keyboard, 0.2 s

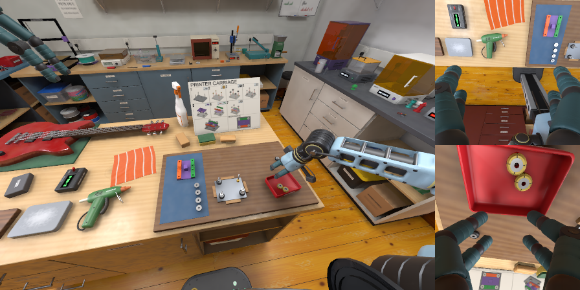R 266 509 359, -13 96 26, -90 0 -44, 49, tips 18 -32 131, 19 32 131, -19 29 130, -19 -29 131. L -372 97 283, 0 100 0, 98 0 17, 112, tips 19 66 131, 19 -66 131, -19 -66 131, -19 66 131. Base. Head -10 45. Camera 1448, 0 71 71, 100 0 0

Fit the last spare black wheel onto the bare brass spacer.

R> d9 w49 q3 middle 0 1 1
